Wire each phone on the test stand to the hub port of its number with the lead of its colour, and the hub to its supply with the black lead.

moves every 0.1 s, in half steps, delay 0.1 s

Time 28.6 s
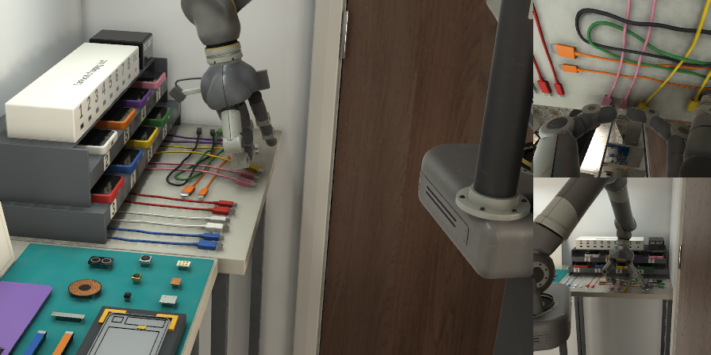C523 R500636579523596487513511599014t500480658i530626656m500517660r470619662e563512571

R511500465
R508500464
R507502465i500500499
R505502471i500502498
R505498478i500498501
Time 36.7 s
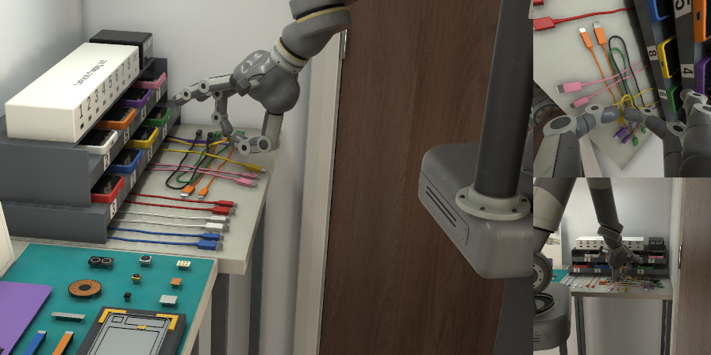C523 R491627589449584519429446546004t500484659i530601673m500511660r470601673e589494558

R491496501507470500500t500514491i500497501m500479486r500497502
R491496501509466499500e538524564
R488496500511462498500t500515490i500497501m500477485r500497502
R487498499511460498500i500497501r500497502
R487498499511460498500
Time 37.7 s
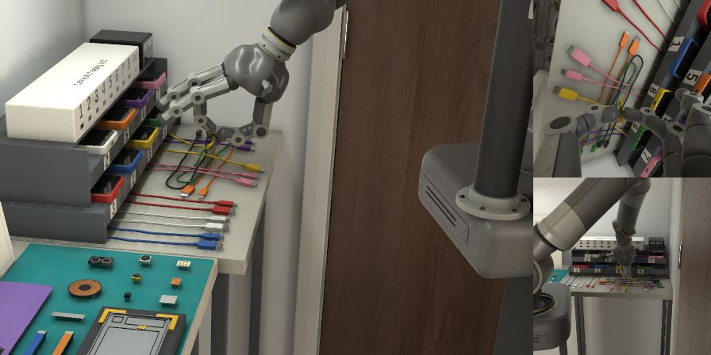C523 R484626588447585497420450466004t500484659i530596676m500511660r470594676e606518596

R481502496530436491500
R480502494530434488500
R480504494535432485500
R479504492542432481500e437500490
R478504490542440481500
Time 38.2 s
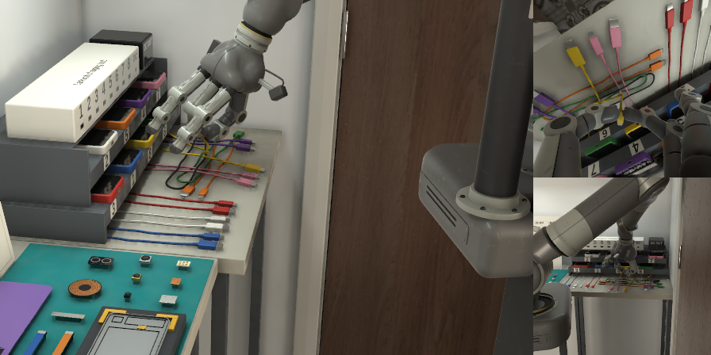C523 R479627586461592497456478413004t500484659i530595676m500511660r470594676e596525600

R478506495537448484500
R476506499526458486500
R472506501516468488500
R479506501508480490500
hold
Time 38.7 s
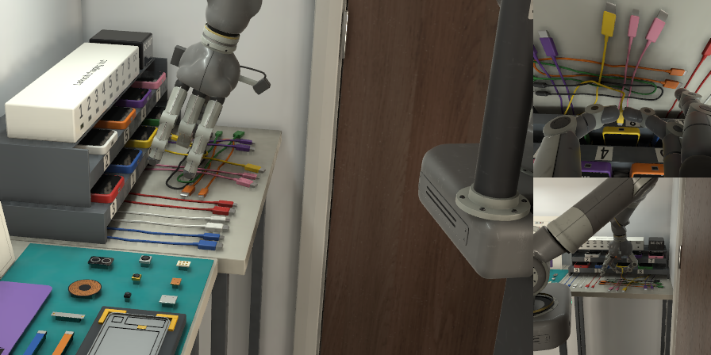C523 R473629586473596505490502401004t500484659i530595676m500511660r470594676e582525596

hold
Rt500513491i500498501m500481489r500499501
Rt500511492i500507497m500484491r500506498
Ri500514492r500514493
Rr500514492
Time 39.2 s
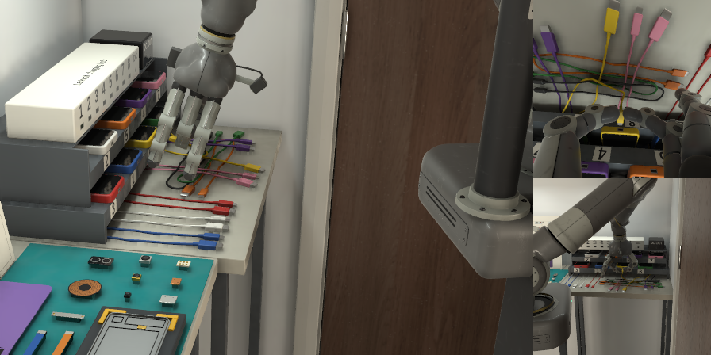C523 R473629586473596505490503401004t500484659i530600674m500511661r470600674e582525596

Ri500514492r500514492
Ri500513491r500513491
Rt500511493i500513491r500513491
Ri500511491r500512490
Ri500509492r500510492
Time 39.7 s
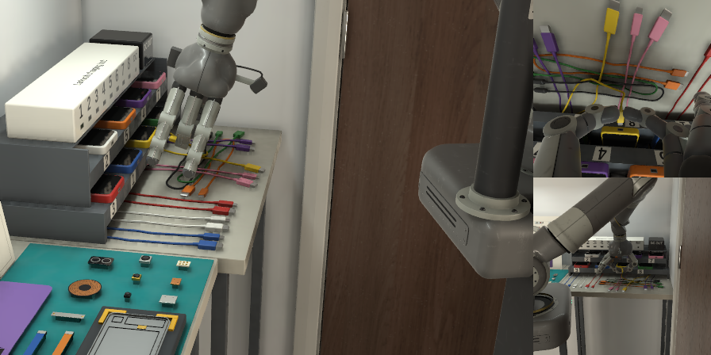C523 R473629586473596505490503401004t500484659i530622660m500511661r470620661e582525596

hold
hold
R486500504500492488500
R474500507499484479500
R473500503498488485500
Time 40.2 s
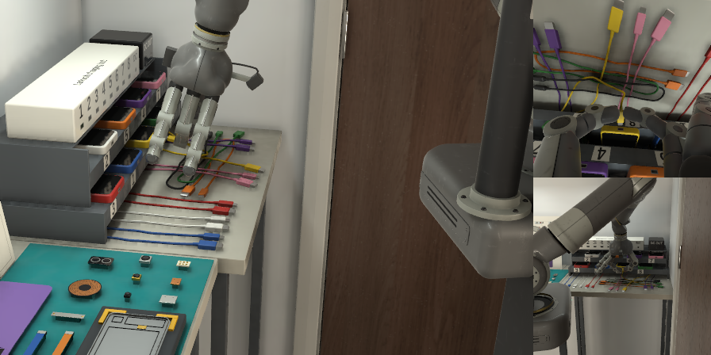C523 R470629587480598503496503400004t500484659i530622660m500511661r470627655e576527595

R484500501
R493498500
R494498501502502503500
R496500500503504517500
R500500500505506535500e558488518
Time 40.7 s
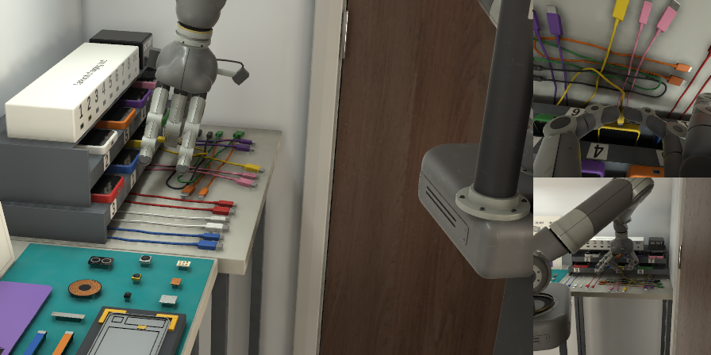C523 R468629587478597504497503400004t500484659i530622660m500511661r470627655e575528595

R500498500507508541500
R500498500507508538500
R500498500506506536500e544476498
R502500499505506535500e539490506
R502500499505506530500e531504511
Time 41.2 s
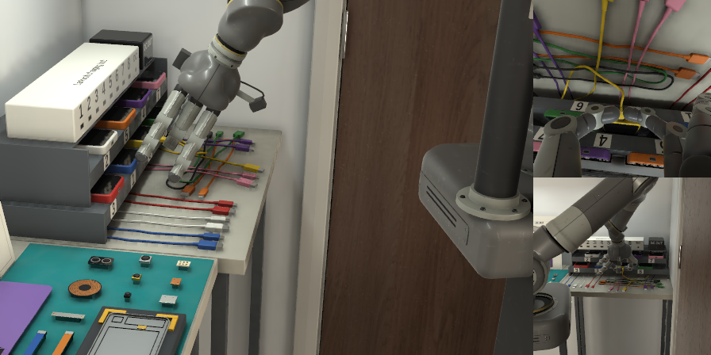C523 R468629586446583512488506401004t500484659i530622660m500512662r470627655e589523597

R501502497507506526500
R501502497506506525500
R501502497506508525500
R499500498506506520500
hold
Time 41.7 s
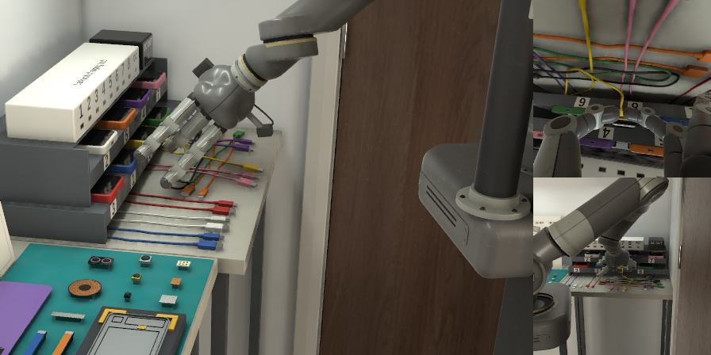C523 R468629586430569519480508402004t500484659i530622660m500511661r470627655e595530603

R497498499
hold
hold
hold
R494500501t500502499i500503497m500492496r500498502
R490500504498498501500t500504498i500502498m500493496r500497503
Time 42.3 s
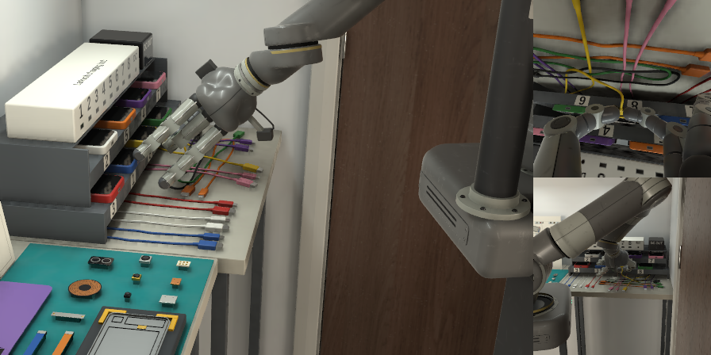C523 R468629586429568520480508402004t500484659i530622660m500512661r470627655e595530603

R487500506496496500500t500508496i500498501m500488493r500494506
R483500506496492500500t500512493i500495504m500483490r500491507
R483500506494490501500t500515492i500494505m500479487r500491507
R486498504493492500500t500516490i500495504m500477485r500492506
R488498503496494500500t500517490i500496503m500476484r500492506
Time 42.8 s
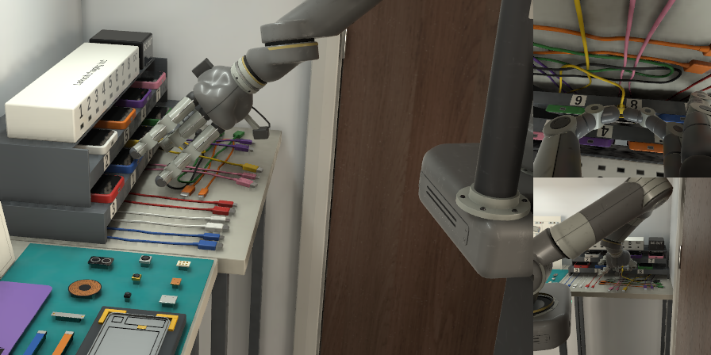C523 R465629586428568513485503401004t500484659i530613667m500511661r470616664e596531604

Ri500496502r500492505
Ri500497502r500492505
Rr500492505
Ri500495503r500492505
Ri500496502r500492504
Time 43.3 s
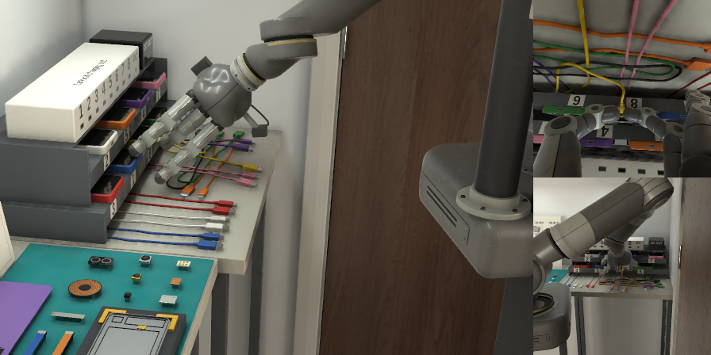C523 R465629586428568511487502401004t500484659i530609670m500512661r470605672e596531604

Ri500506496r500509494
Ri500512492r500513491
Ri500512491
Rr500513491
Ri500505496r500511491
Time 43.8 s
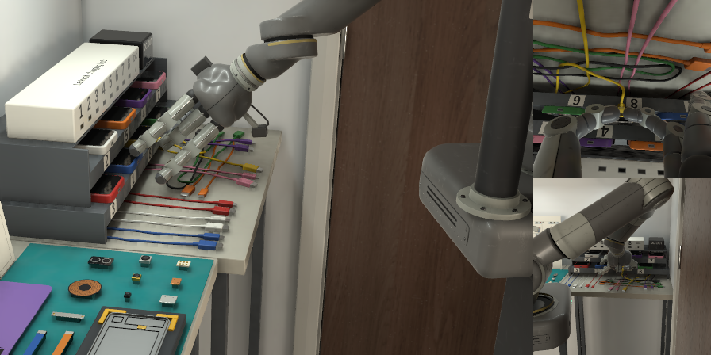C523 R465629586428568511487501401004t500484659i530615665m500512661r470613665e596531604

Ri500505496r500509492
Rr500507494
Ri500505496r500503498
hold
hold
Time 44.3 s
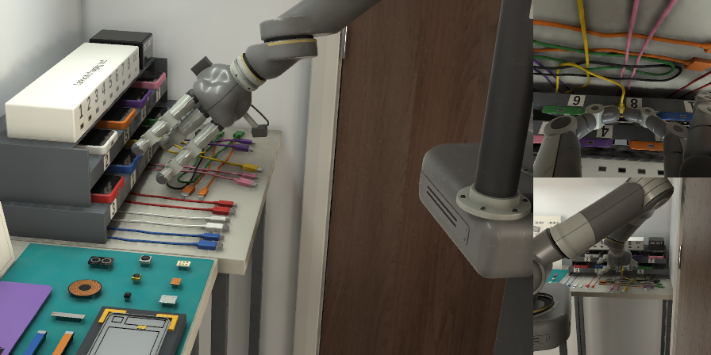C523 R465629586428568511487502401004t500484659i530621661m500511661r470626656e596531604

R496500500500498488500
R497500502499500479500e463442452
R497498499498500478500e466454457
R498498501497500476500e470472471
R498498501496500472500
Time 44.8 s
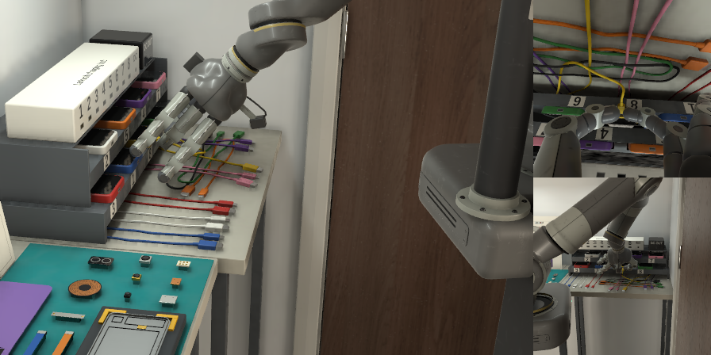C523 R465628586438577510488502401004t500484659i530622660m500511661r470625657e589522596

R496500500496500467500
R493500500495500465500
R493500500494500457500
R493500500494500449500
R494500494494500461500
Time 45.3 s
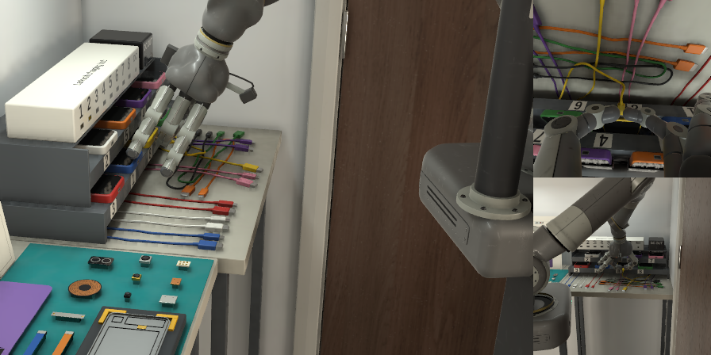C523 R465628587468594507488503401004t500484660i530622660m500511661r470625657e575525593

R496498493497500483500
Ri500505496r500502498
R499500498r500503497
Rr500504496
Rr500502498
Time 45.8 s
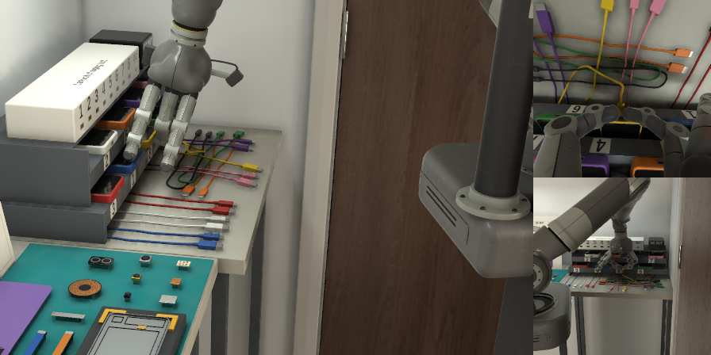C523 R465628586479598505488502401004t500484660i530625657m500511661r470627655e571526592

R506500499500500500500r500499501
R512500497498502501500
R521498499498506501500
R527498497497508502500
R530498495496506500500
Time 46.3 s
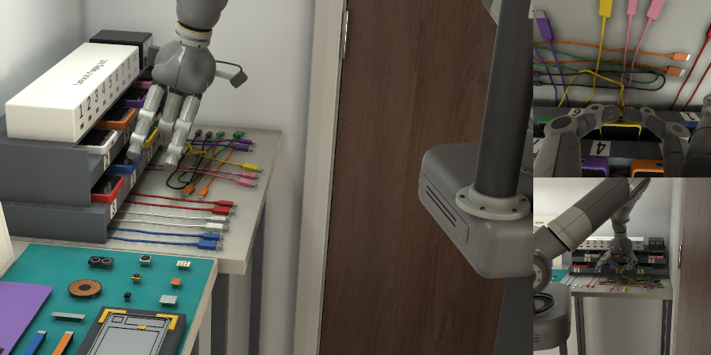C523 R468628586479598505485501401003t500484660i530626656m500510660r470627655e575524592

R532498499496508500500
R531498497495508503500
R529498498495508503500
R526496500488520507500
R523494502478538514500
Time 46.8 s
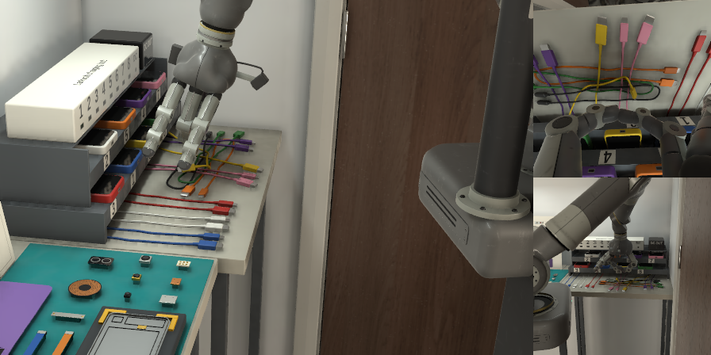C523 R476628585476597502477496403000t500485660i530626656m500503654r470627655e584521593

R522494510469554522500
R522494512463564528500
R520494513463572528500e570482499
R520496513465576524500e545464474
R518498514467576518500e524452459
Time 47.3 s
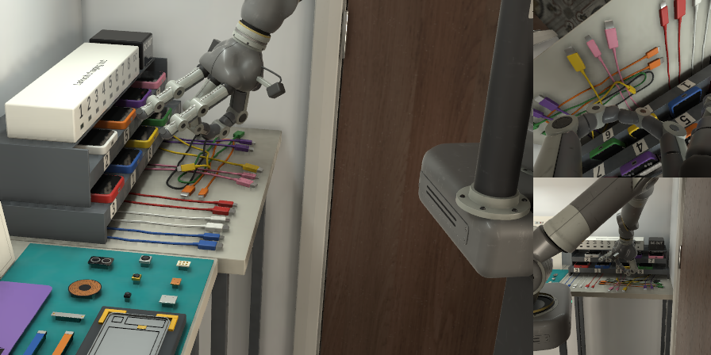C523 R481626588454589494433461437000t500485660i530626655m500503654r470627655e601516593

R518500517468578513500e501446445
R517502515469576510500e480442430
R516504511474570507500e464442421
R517502513479564504500e456446414
R516502514482562504500e451454410
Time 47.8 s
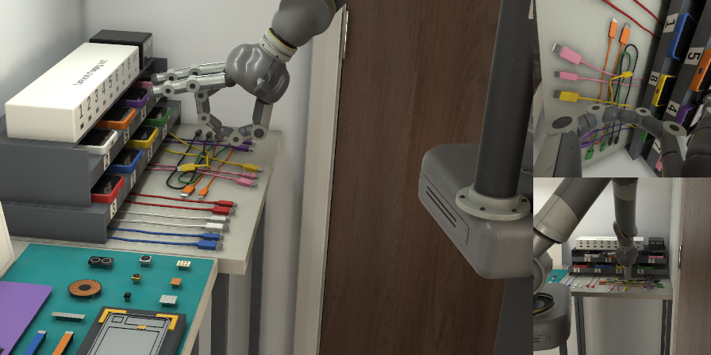C523 R486626592445583506417444508000t500485660i530626655m500503654r470627655e595501574

R515502512483556503500e453466418
R514502508487550501500e456474426
R513502509488546500500e457480432
R513502509487548499500e458486437
R511502507491546496500e463490445
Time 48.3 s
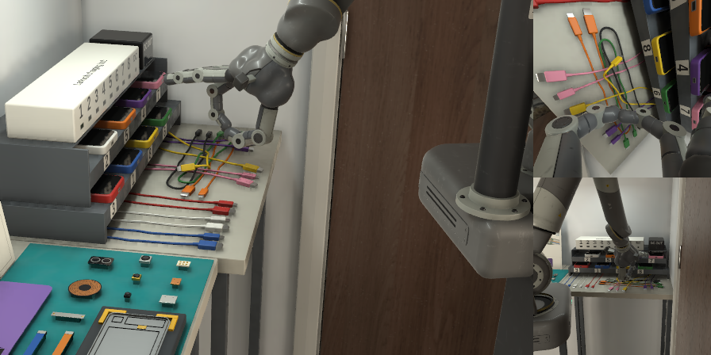C523 R490627596449584520435448555000t500485660i530626655m500503654r470627655e584495556

R513504509494544494500e466494453
R511504507495542492500e470500464
R510504505496542490500e476502477
R510504505496542490500e475506487
R513508509492554484500e459512488
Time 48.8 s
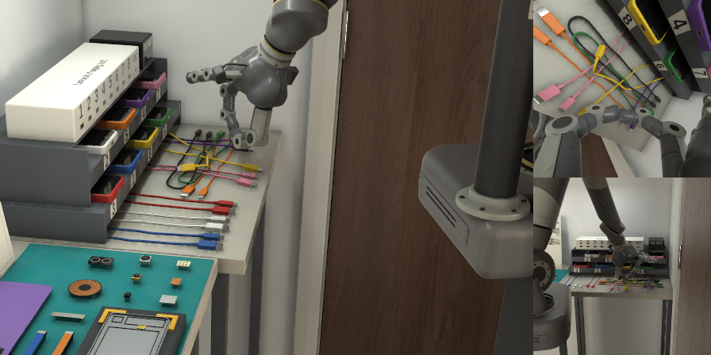C523 R493629598465588532461455580000t500485660i530626655m500503654r470627655e577494548

R515512509487570472500e433524483
R516514507482578467500e418538490
R516514507475582468500
R517518508472578475500
R517526508468566482500
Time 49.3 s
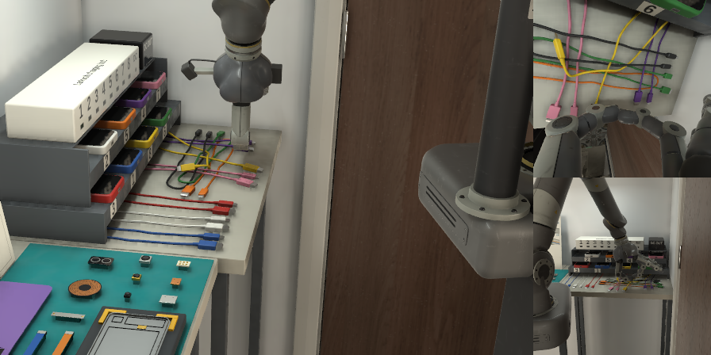C523 R498632600510596525516473595000t500485660i530626655m500503654r470627655e559504550

R516534507468552490500
R514538503469538496500
R510534501477524500500
R506522501
R502510499496502500500
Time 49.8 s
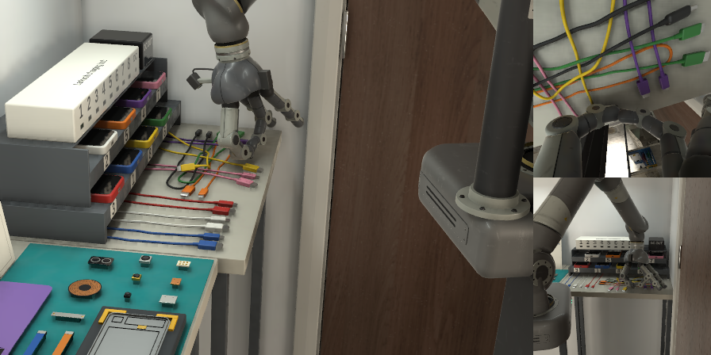C523 R502640601521598495550494586000t500485660i530626655m500503654r470627655e554514562

hold
R501502502
hold
hold
Rt500498498i500499501m500511505r500498502
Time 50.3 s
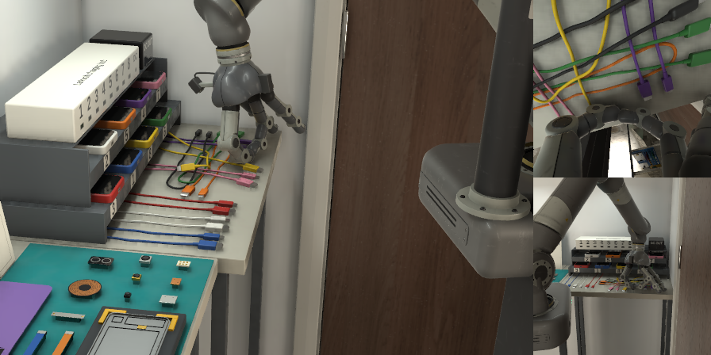C523 R502641601520598494550495586000t500485660i530626655m500503654r470627655e554514562

hold
Rm500511505
R500502500i500499501m500506503
Rt500499500
hold
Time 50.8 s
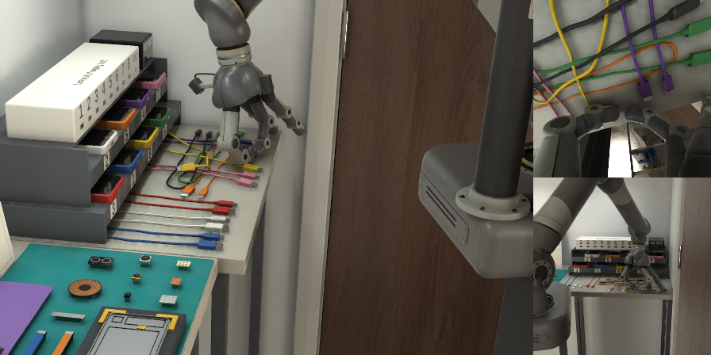C523 R502641601521598494550495586007t500484658i530625657m500514660r470625657e554514562

hold
hold
hold
R503476501500494500500t500498500m500502500
R504454500501486502500
R506448494504470507500
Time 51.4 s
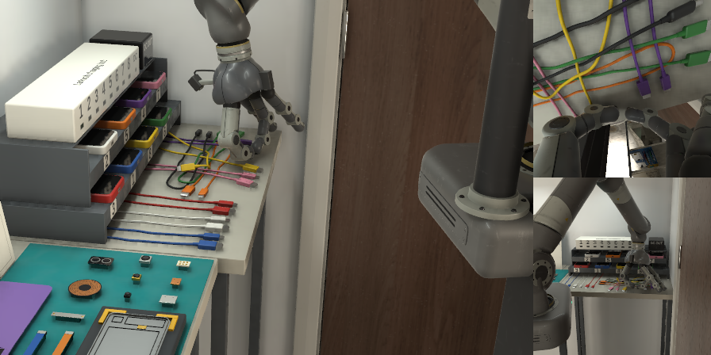C523 R502636601520598495546495589010t500482658i530625657m500516660r470625657e556511561

R505456490507450512500
R501468487509430518500
R500478486508418524500
R500486486504412526500
R500488486502412525500
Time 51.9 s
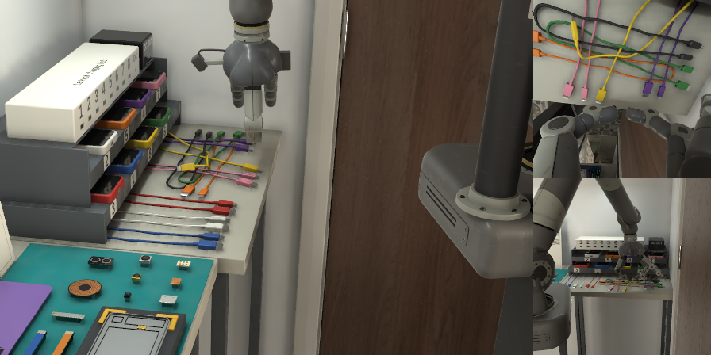C523 R502628598500600509481492598011t500482658i530625657m500516660r470625657e572499555

R498488485501412521500
R497490483501412513500
R493492481505410508500
R491494478510408505500
R487496475514404503500
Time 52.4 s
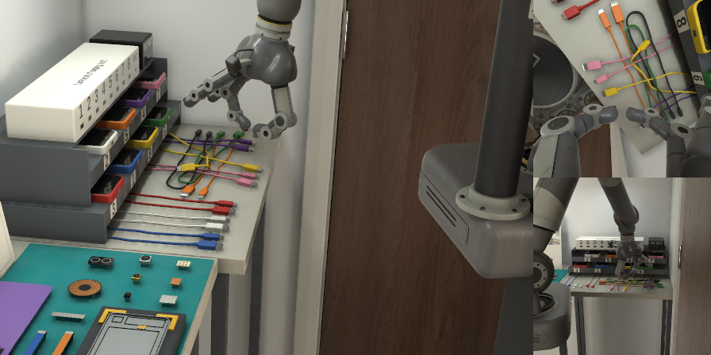C523 R501626592482598504414482548011t500482658i530625657m500516660r470625657e583496558

R482498476515404502500
R479500478514404500500
R477500479515404498500
R473502479517404497500
R470506479517406497500
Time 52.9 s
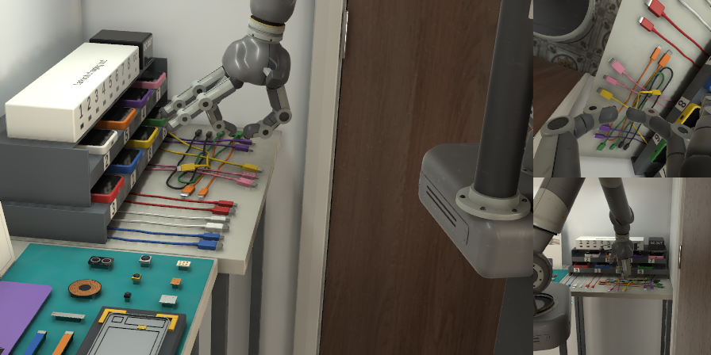C523 R495626586480598501412483456011t500482658i530625657m500516660r470625657e584498564

R468508482515406498500
R467510485512404497500
R466514488508408495500
R468516490504416491500
R471514492504428491500
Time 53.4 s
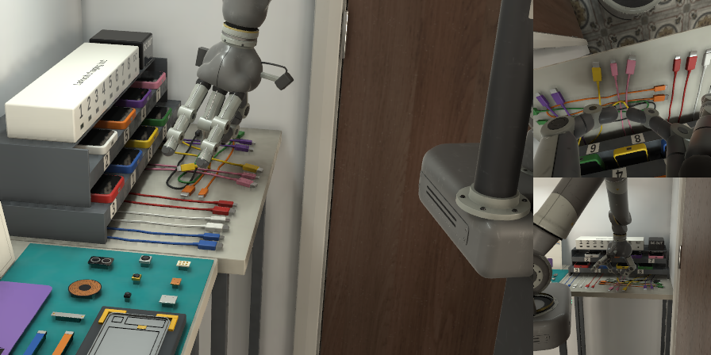C523 R486629581486599495478492403011t500482658i530625657m500516660r470625657e579508577

R477512493502440492500
R482510495503454493500
R486508497502466496500
R493504497502482499500
R499500498502494499500
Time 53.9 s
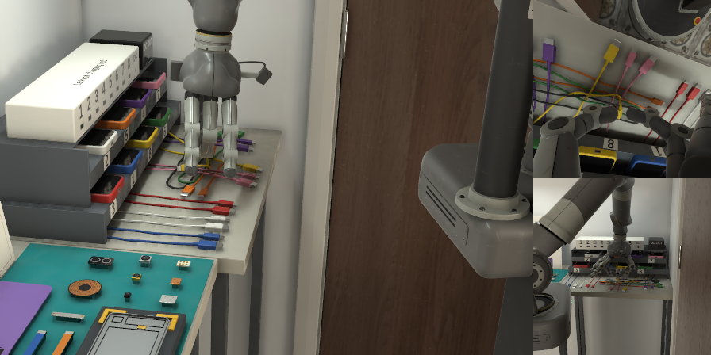C523 R481632580494600493518495402011t500482658i530625657m500516660r470625657e572515581

hold
R500500500
hold
hold
R497510499498502501500
R494518499497502499500
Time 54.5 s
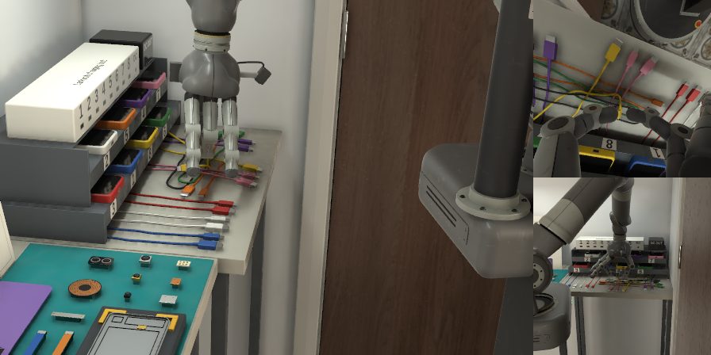C523 R481632580494600494518495402011t500482658i530625657m500516660r470625657e572515581

R494522501497502499500
R496520500
R500516500
R500512500
R500506500
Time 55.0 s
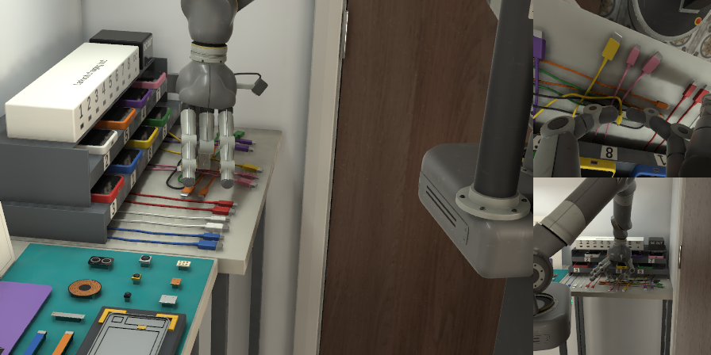C523 R480637580494600492517493402011t500482658i530625657m500516660r470625657e569518583

hold
hold
Rt500505500m500495500
hold
Rt500505500m500495500
Rt500504500m500495500
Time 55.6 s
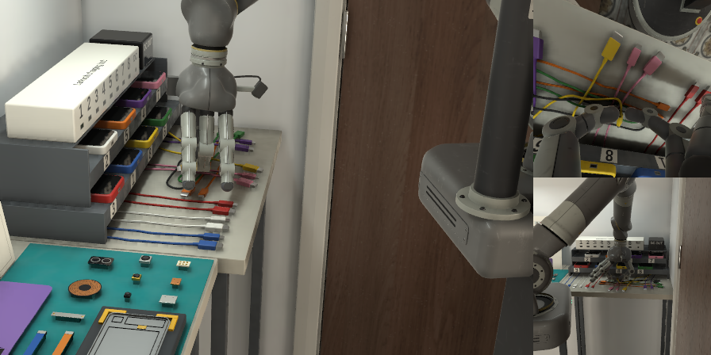C523 R480638580494600492517493402004t500485658i530625657m500512660r470625657e569518583

Rt500504500m500495500
hold
Rt500504500m500495500
Rt500504500m500494500
Rt500505499m500494499
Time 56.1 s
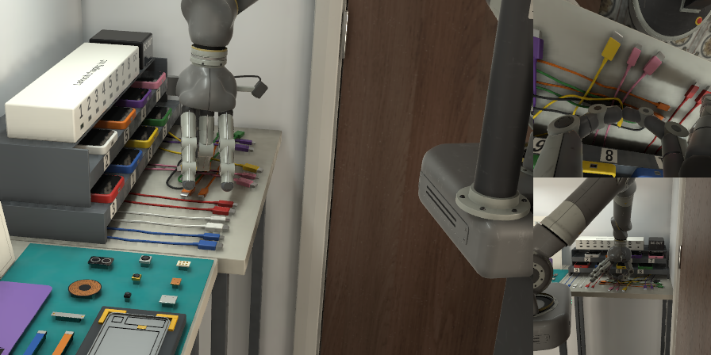C523 R480638580494600492517493402000t500489659i530625657m500508661r470625657e569518583

Rt500501499m500497498
Rt500507495i500497503m500488492r500497503
Rt500512491i500493506m500480486r500493506
R503496501t500516489i500493506m500475482r500493506
R506486501i500492506m500475482r500492506
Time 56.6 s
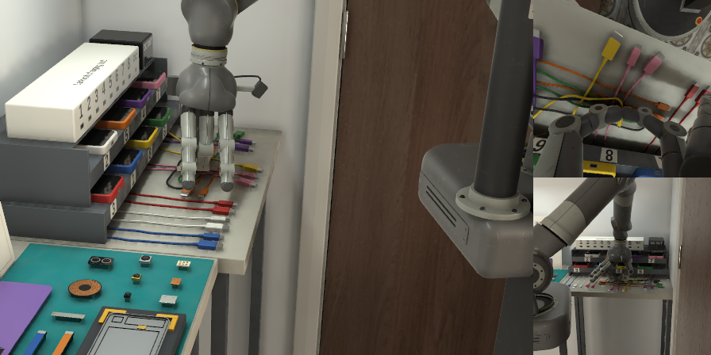C523 R480638580494600492517493402000t500489659i530621661m500507661r470621660e570518583

R508474505498502501500i500492506r500492506
R510466508498504501500i500492506r500492506
R517464515499508503500i500492505r500492505
R519462523500514507500i500492505r500492505
R523462528499518510500i500492505r500492505
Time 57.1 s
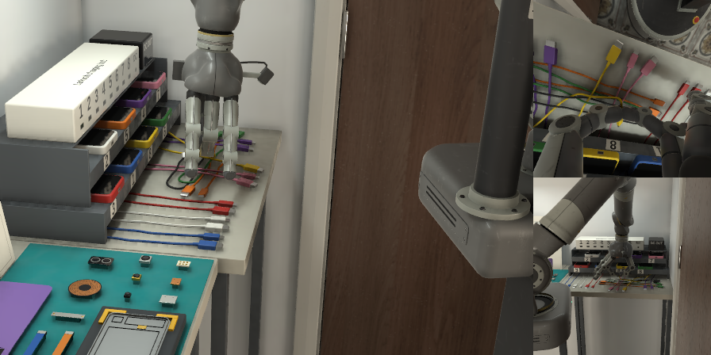C523 R483630583492599492512493401000t500489659i530609669m500507661r470609669e577513581

R523464533499520510500i500492505r500492505
R521468529499520510500i500493504r500493504
R519472526499516510500i500496502r500496502
R517478523500512507500i500498501r500498501
R513482518500510504500i500498501r500498501
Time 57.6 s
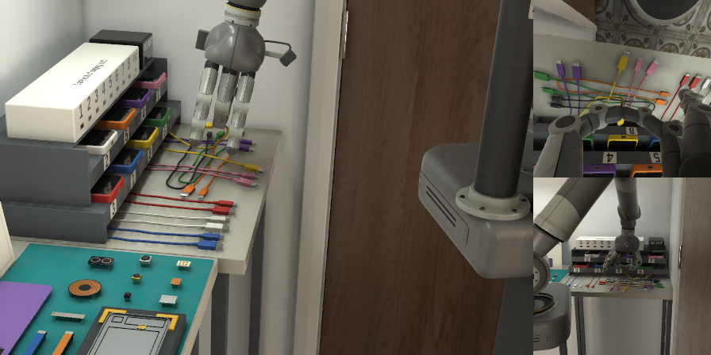C523 R488621591481598494496493400000t500489659i530599675m500507661r470599675e588506579

R508488509499508503500
hold
hold
Ri500499500r500499500
R500500500
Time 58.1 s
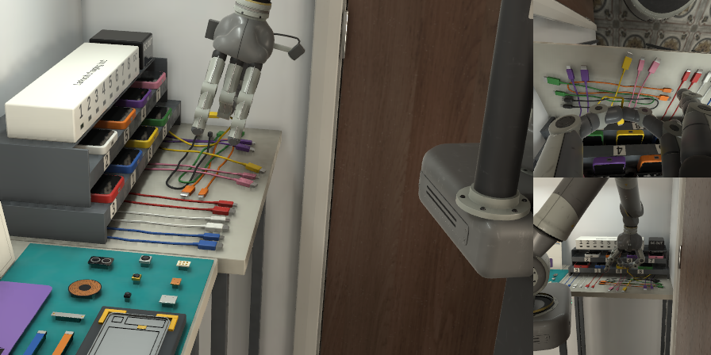C523 R490619593479598495491493401000t500489659i530598675m500507661r470598675e590505578

Ri500499500r500499500
Ri500498501r500498501
hold
Rr500498501
Ri500514492r500514492
Ri500514492r500514492
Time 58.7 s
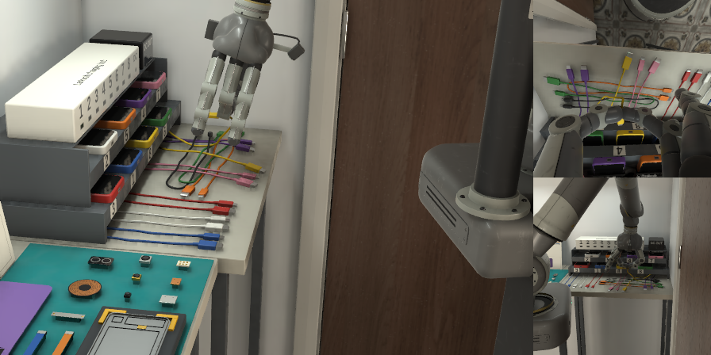C523 R490619593479598495491493401000t500489659i530595676m500507661r470595676e590505578

Ri500514492r500514492
Ri500513491r500513491
Ri500513491r500513491
Ri500513490r500513490
Ri500510492r500510492
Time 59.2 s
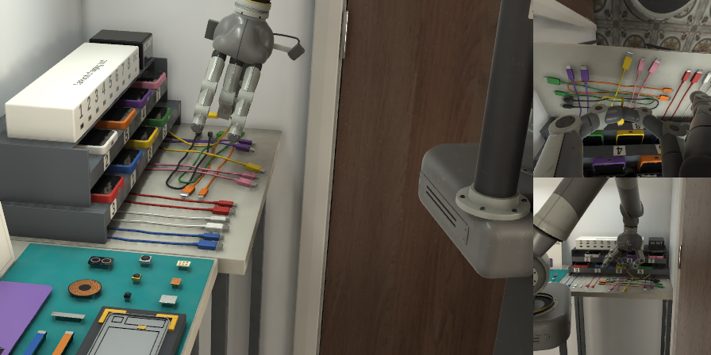C523 R490619593479598495491493401000t500489659i530618662m500507661r470618662e590505578

Ri500506494r500506494
hold
Ri500502498r500502498
Ri500505495
Ri500505496
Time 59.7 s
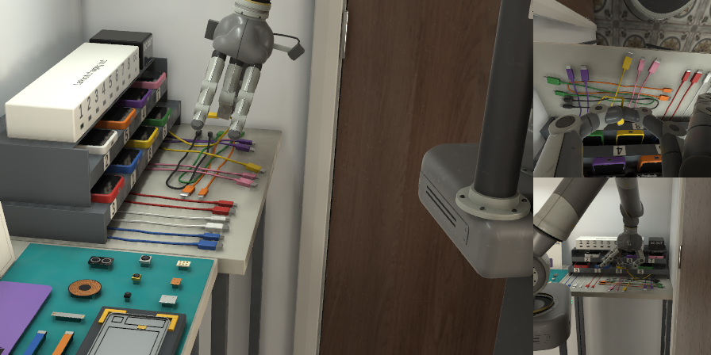C523 R490619593479598495491493401000t500489659i530623658m500507661r470623658e590505578

Ri500504496
R501498502498508501500i500502498
R502498503497524502500i500500499
R503498505494540501500i500499501
R506498506492554503500
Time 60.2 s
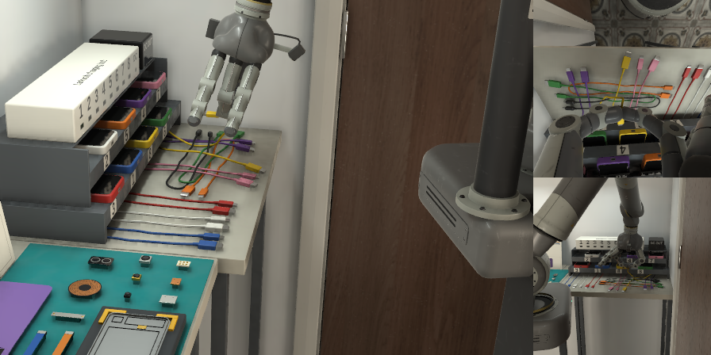C523 R490618593478597496479491403000t500489659i530626655m500507661r470626656e590503576

R507498507489566505500
R507498507487574506500
R508498509486580504500
R509498511485584502500
R510498512485586502500
